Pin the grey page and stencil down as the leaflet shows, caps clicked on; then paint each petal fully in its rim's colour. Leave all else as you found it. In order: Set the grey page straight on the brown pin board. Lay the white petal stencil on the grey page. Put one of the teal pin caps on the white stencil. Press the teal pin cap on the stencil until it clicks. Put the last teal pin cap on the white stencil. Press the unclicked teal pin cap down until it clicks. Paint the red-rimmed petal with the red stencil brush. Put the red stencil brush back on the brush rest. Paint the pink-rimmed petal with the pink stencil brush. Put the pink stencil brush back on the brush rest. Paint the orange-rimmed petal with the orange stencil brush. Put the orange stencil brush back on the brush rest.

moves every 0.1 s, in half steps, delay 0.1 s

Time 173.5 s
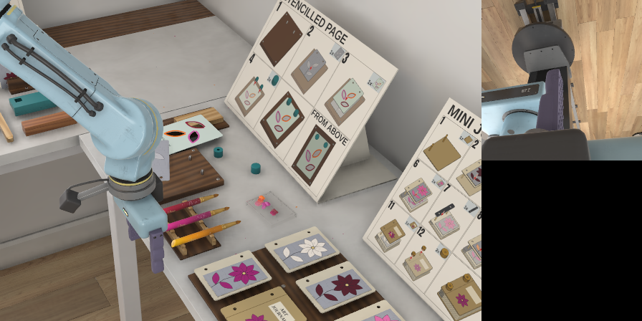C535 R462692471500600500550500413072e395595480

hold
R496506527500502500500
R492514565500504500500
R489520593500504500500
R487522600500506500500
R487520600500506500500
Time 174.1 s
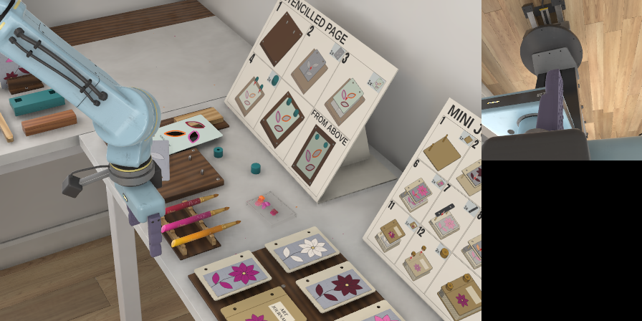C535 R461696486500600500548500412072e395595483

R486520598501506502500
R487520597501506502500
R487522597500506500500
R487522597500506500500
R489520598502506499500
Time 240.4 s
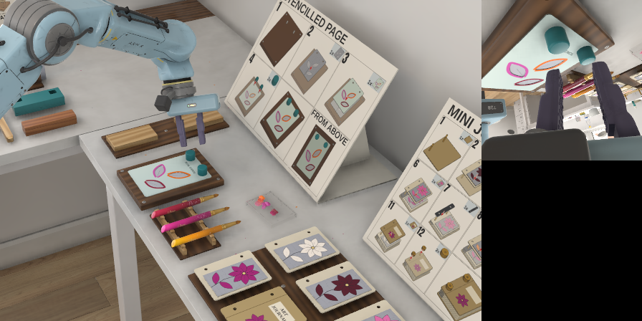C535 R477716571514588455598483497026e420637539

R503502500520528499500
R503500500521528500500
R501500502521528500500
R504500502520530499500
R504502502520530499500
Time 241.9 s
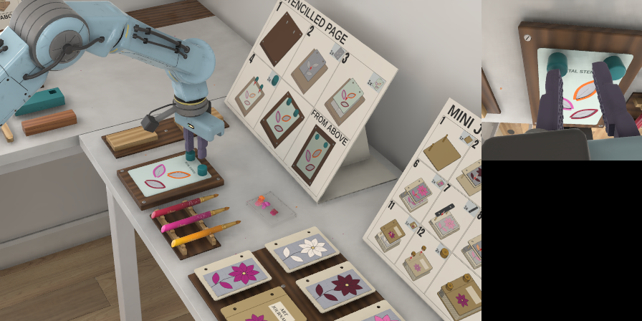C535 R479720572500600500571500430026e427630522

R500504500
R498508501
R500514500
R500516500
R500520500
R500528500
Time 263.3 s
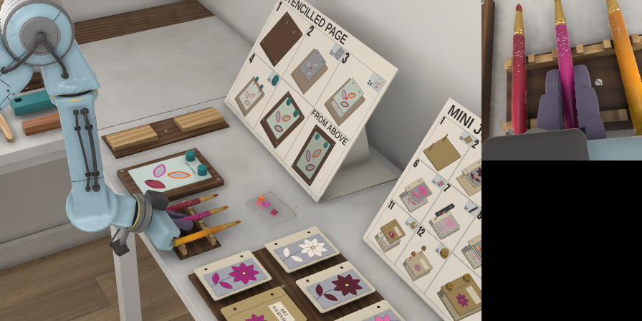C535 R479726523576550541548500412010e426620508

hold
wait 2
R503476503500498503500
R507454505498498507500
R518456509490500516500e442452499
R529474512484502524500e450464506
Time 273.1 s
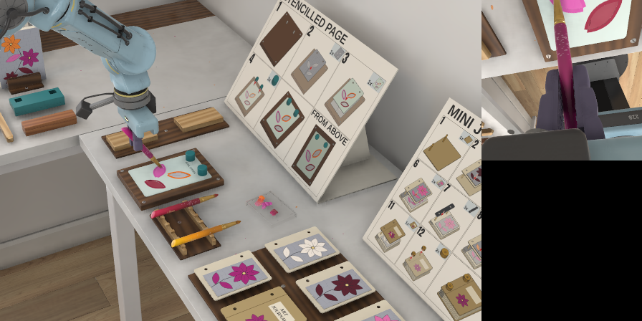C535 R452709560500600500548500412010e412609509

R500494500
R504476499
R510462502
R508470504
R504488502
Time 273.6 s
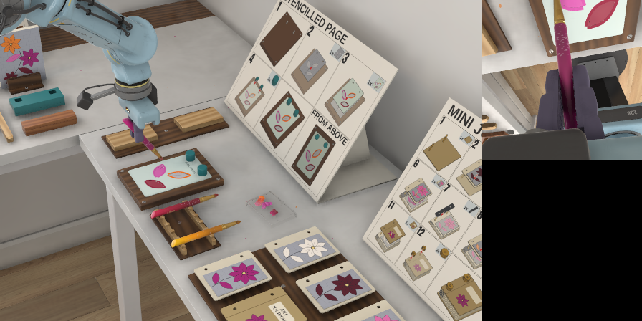C535 R453704561500600500548500412010e410608508

hold
hold
R513508481507500486500
R527516464515500474500
R532518455518500469500
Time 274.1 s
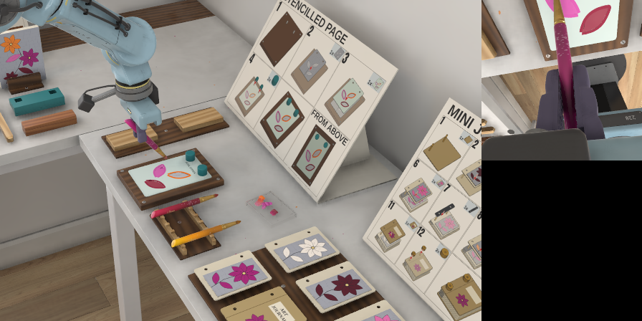C535 R455704558506600503549500413010e409607507

R534520453519500466500
R531520453519500466500
R532518455518500469500
R529518460515500471500
R527518461515500471500
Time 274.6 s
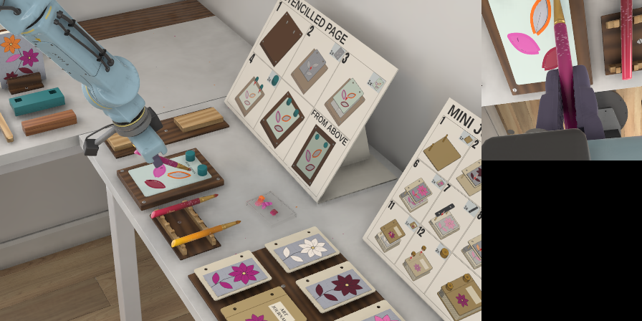C535 R464710546535592519548500413010e404602501

R526516462517500473500
R529516457517500470500
R532518455517500467500e506518545
R532516455519500466500e526524531
R534518450519502466500
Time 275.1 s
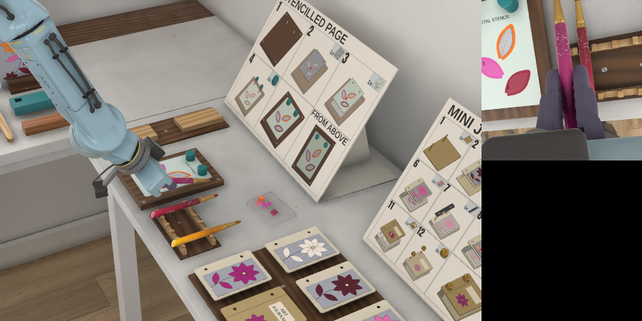C535 R472714535558575532549500413010e402604511

R531522456518500469500
R526530460515500471500
R521540466513500476500
R513540481508500485500
R506534492
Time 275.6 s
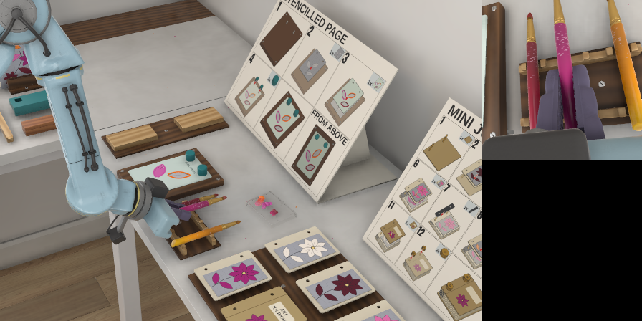C535 R478722524574553541548500412010e418616515

R500520500
R498508501502500499514
hold
hold
hold
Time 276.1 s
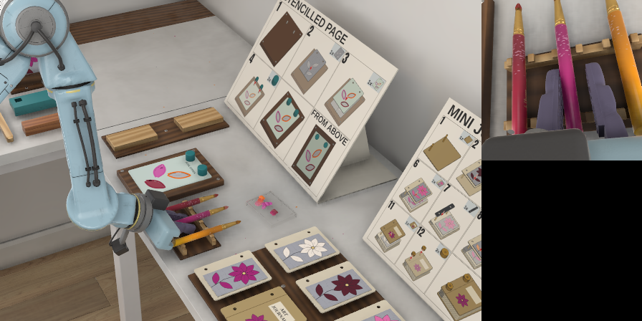C535 R479726523575551541548500412024e423621516

hold
hold
R500484503
R500466503
R504454492
R513456478
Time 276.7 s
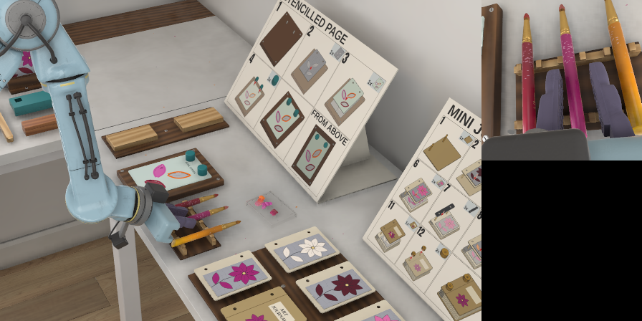C535 R479721523575551542548500412024e420618514

R526476457502500499500
R533500446500500497500
R525508461
R507502486
hold
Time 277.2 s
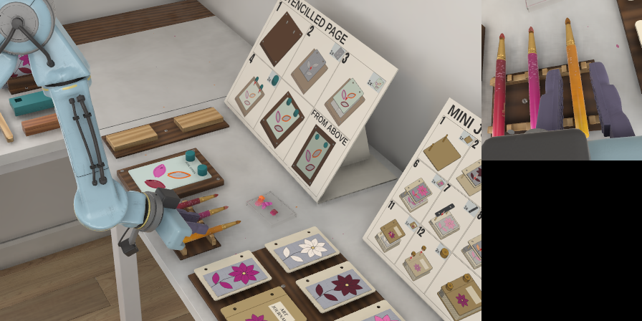C535 R485718514576550541548500412024e421615506

hold
R497520500e516518513
R494540500e531534515
R497542500e533536511
R500530497e527528504
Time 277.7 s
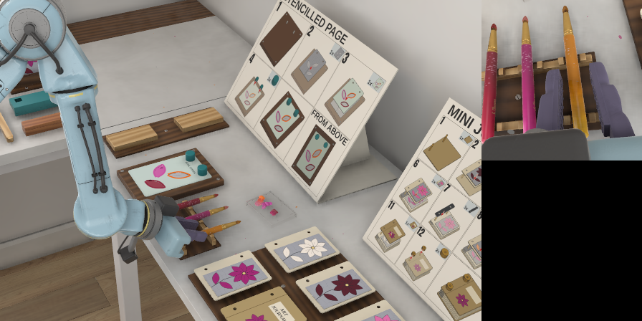C535 R484723513576550541548499412024e425619508

R500516497e515516503
Re506508500
R500500500
R500500500500500500476
hold
R500500500
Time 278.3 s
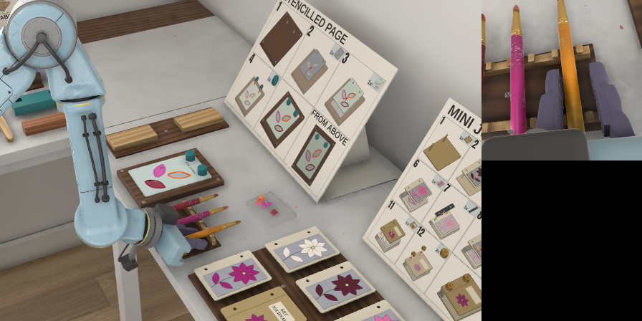C535 R484726513576550541548499412024e428622508

hold
hold
hold
hold
hold
R501478502
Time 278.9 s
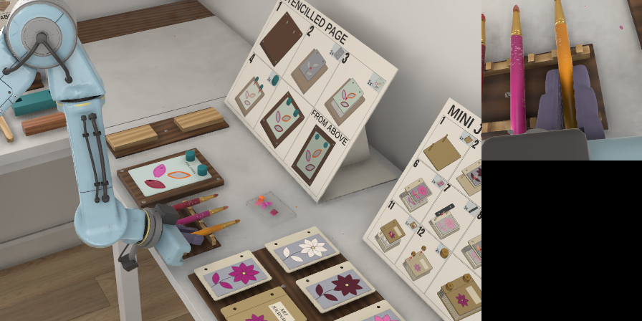C535 R484726513576550541548499412010e428622508

R505460503494504500500
R511462507483510501500
R517478514474514503500
R520484517471516506500
R521484519469516510500
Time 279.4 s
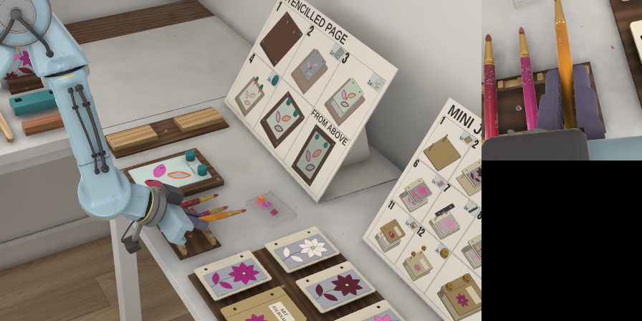C535 R487719515578556529542489410010e419616513

R522484523472514516500
R522486526477512522500
R522488529483506530500
R520488527490500535500
R521486524494496534500
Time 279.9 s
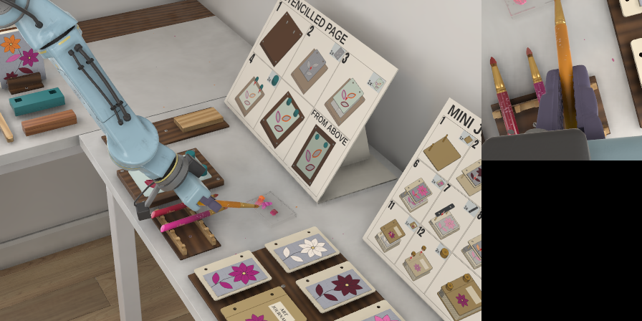C535 R493715522566575509537477410010e409612520

R518482524496496532500
R518482524497496534500
R519482526497494534500
R520482527496494535500
R519484531494496536500
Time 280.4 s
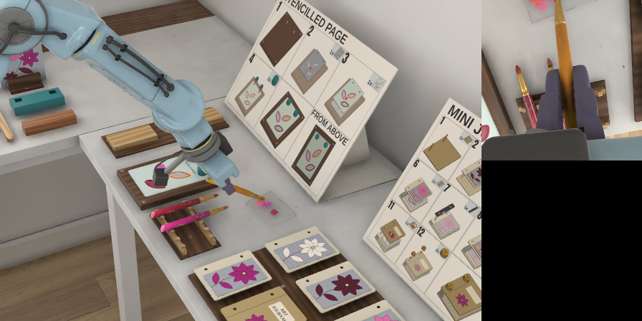C535 R498710529540592507547487413010e419611500

R519484531494498536500
R519484529494500536500
R520490527493504535500
R519496529491506533500
R514498522494504524500
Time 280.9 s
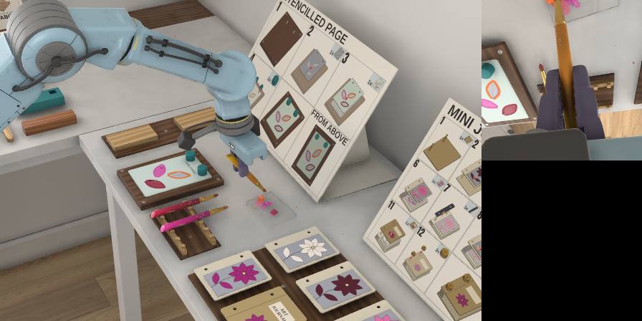C535 R504706537508600502549498413010e432622500

R505500509498502510500
hold
R500500500
hold
hold
R497510497
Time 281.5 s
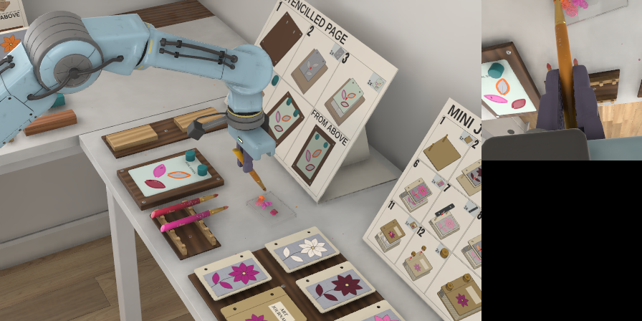C535 R505706539500600500548500412010e436629504

R496520495
R497522497
R499516498
R497510500
R496508498
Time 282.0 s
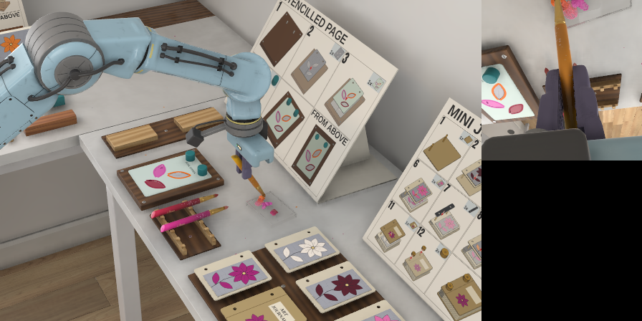C535 R504710539501600500548499412010e437629503

R496508498
R496504498
R493486501
R484470506
R456466519
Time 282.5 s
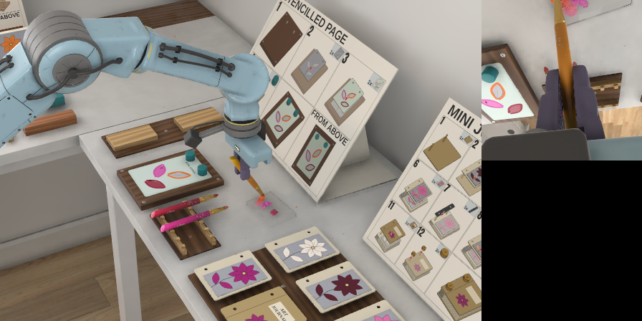C535 R503709538500600500548500412010e436628503

R425476532
R409480538
R406482537
R407484536
R409488535
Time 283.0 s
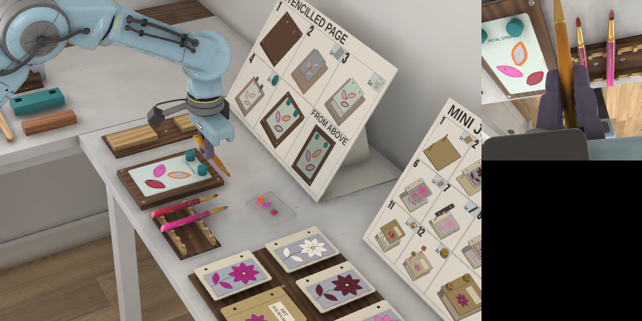C535 R485702546501600500548500412010e423616505

R415508532
R425528529
R453524519
R481508508
hold
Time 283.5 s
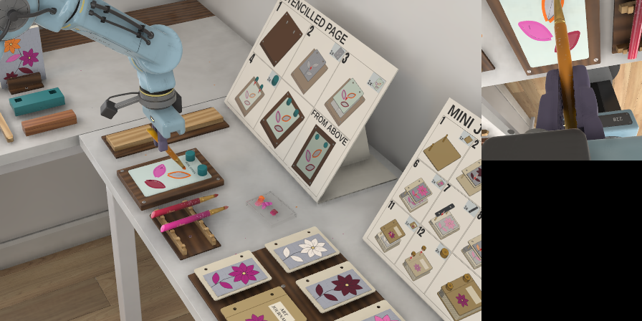C535 R464705554500600500548500412010e413610508

hold
R502500499
hold
R502500499
hold
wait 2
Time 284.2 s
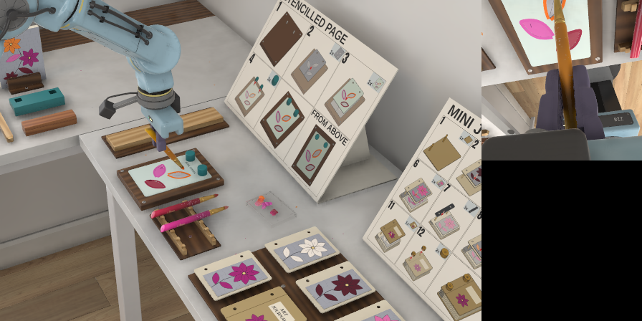C535 R464705554500600500548500412010e413610508

R497510497
R493518495
R497520497
R502514499
R510508499
R513502500
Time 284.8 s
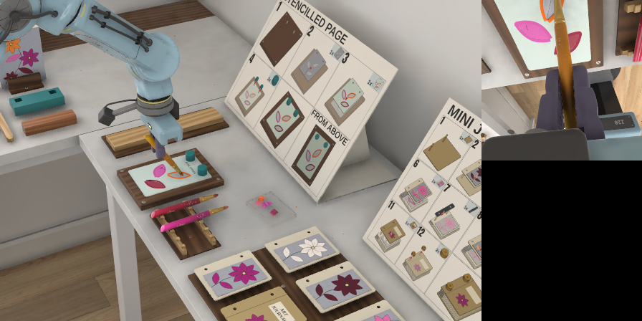C535 R464708553500600500548500412010e414610509

R507502499
R493502501
R480502501
R472502500
R472502500
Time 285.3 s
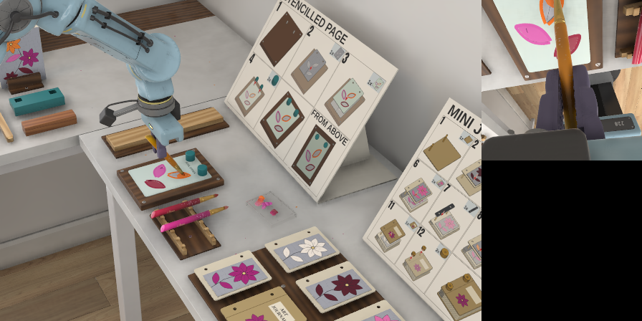C535 R463709553501600500548500412010e414610509

R472502500
R477502501
R484502500
R497502503
R507502505
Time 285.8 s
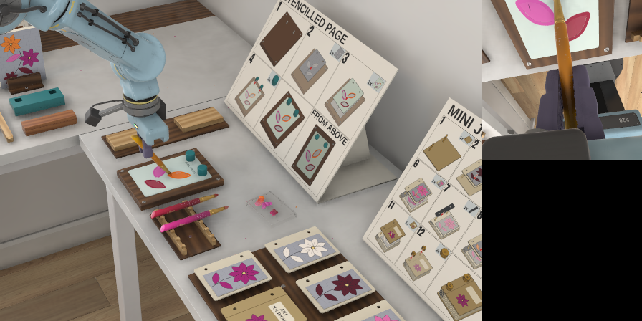C535 R457709553501600500548500412010e410608508

R519502507
R528502505
R531502500
R529502494
R522502492
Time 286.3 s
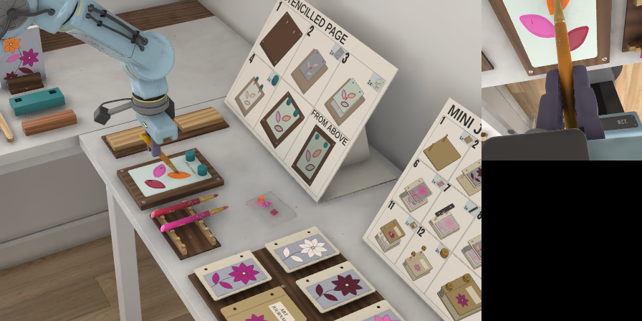C535 R462709555500600500548500412010e413610509

R515502493
R503502495
R494502492
R482502494
R475502495
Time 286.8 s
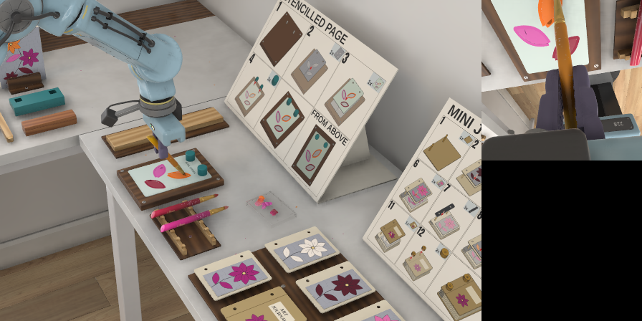C535 R465709553501600500548500412010e414610508

R469502500
R470502505
R477502507
R487502506
R497502505
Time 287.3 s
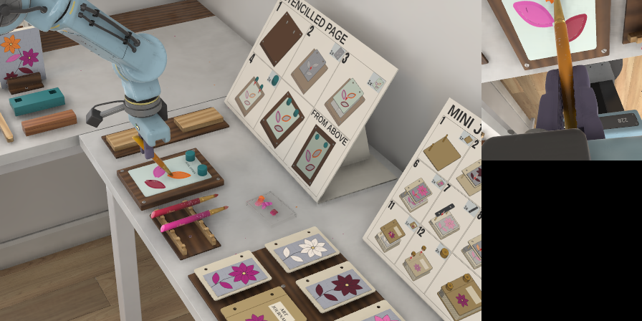C535 R458709553501600500548500412010e410608508

R507502505
R519502505
R528502502
R531502500
R529502497
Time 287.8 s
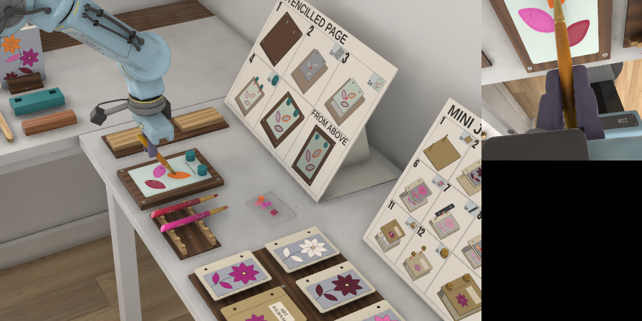C535 R460709554500600500548500412010e412609509

R523502496
R517502496
R505502496
R493502495
R482502494
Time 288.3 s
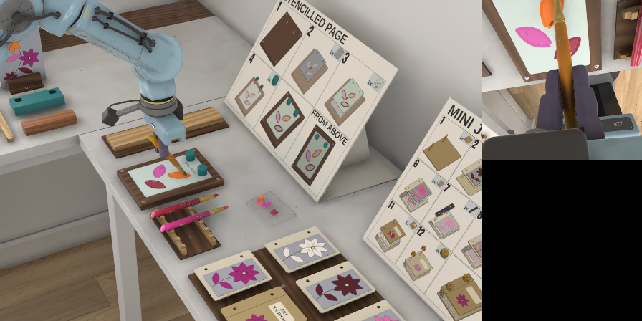C535 R465709553500600500548500412010e415611509

R475502498
R472502500
R471502503
R477502504
R485502504
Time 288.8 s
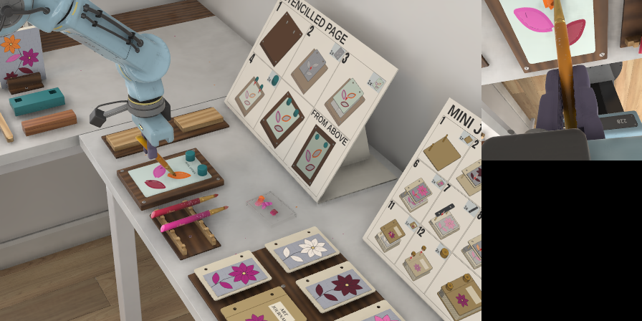C535 R459709553501600500548500412010e411608508

R495498504
R504494502
R510486502
R511478501
R510474502
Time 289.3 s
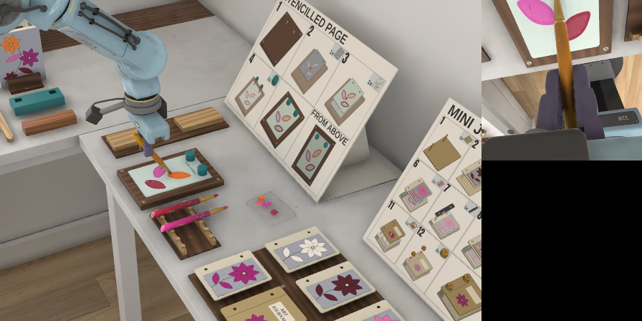C535 R458707554500600500548500412010e410608508

R510476502
R507486502
R504494502
hold
hold
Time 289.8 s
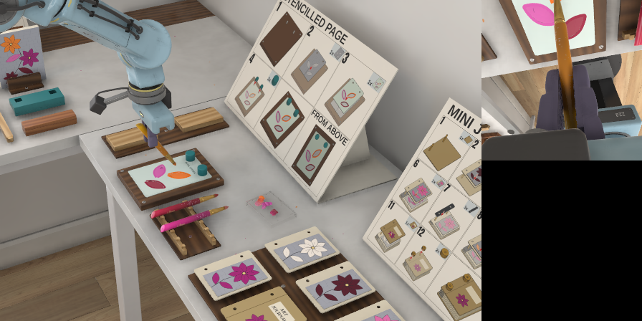C535 R460702554500600500548500412010e410607508

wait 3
R498500501
hold
R498500501
hold
hold
R513508478508500488500
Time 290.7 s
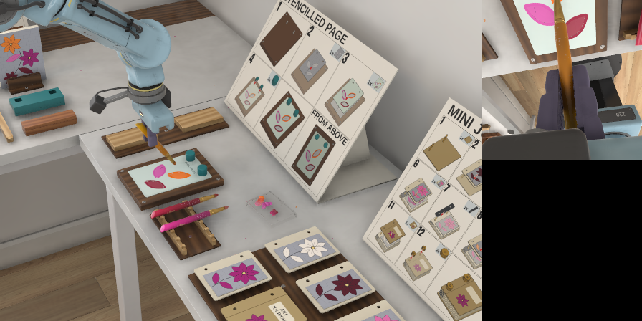C535 R460703554500600500548500412010e410607508

R525514458515500474500
R531516447517500467500
R531516450517500467500
R531516450518500469500
R530514449518500469500
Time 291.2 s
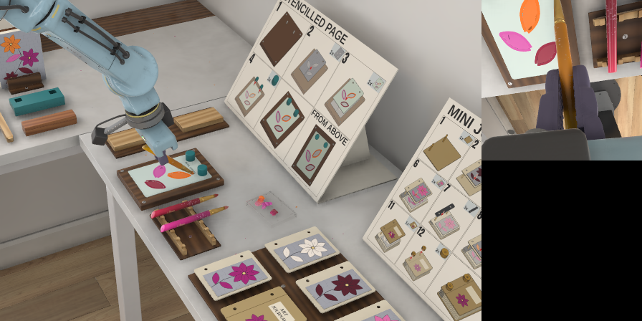C535 R467707543524596513548500412010e406603501

R530514451517500467500
R531516450517500467500
R530520451518500469500
R531522450518500469500
R531522450517500467500e529518497
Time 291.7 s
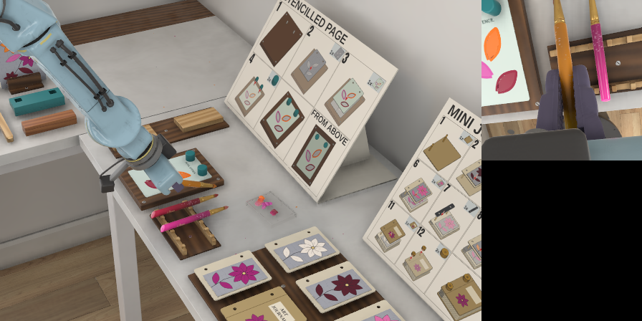C535 R475711529550582528548500412010e407602495

R528522450517500467500e539524496
R527524451518500469500
R530528451518500469500
R523536459515500474500
R517542470512500480500
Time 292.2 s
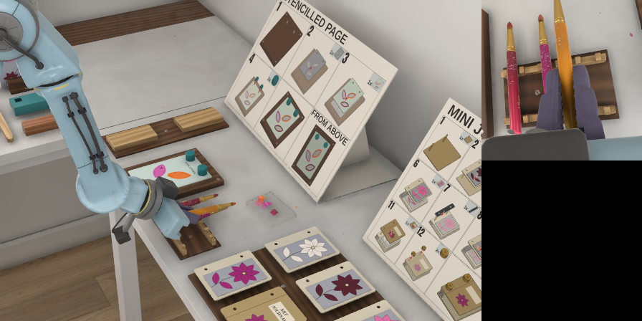C535 R483719516571559539548500412010e419609492

R508536485505500488500
R503526495
R500512500
R500506500500500500514
hold
